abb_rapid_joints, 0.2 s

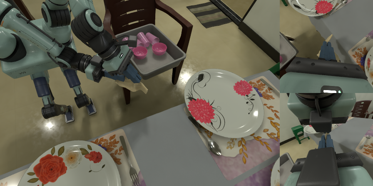R joints -63 52 -20 95 0 -43 -10, 386 343 874, 66 75 -7, 75 -66 7, 6. L joints 13 6 12 96 117 -50 70, 424 383 886, 41 46 -79, 70 -71 -5, 2. Torso joints 150. Camera 715 265 1333, -45 21 -87, 38 92 2
T_ROB_R: MoveAbsJ [-63.4,52.1,-20.0,94.5,0.2,-43.4,-10.4], vmax, fine, tool0;
T_ROB_R: g_MoveTo 6.3;
T_ROB_L: MoveAbsJ [12.6,5.6,12.5,96.5,117.3,-49.6,70.2], vmax, fine, tool0;
T_ROB_L: g_MoveTo 1.8;
Set_torso [150.1];

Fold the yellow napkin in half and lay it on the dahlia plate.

T_ROB_R: MoveAbsJ [-63.3,50.4,-18.3,93.9,3.7,-37.8,-7.9], vmax, fine, tool0;
T_ROB_R: g_MoveTo 2.2;
T_ROB_L: g_MoveTo 0.2;
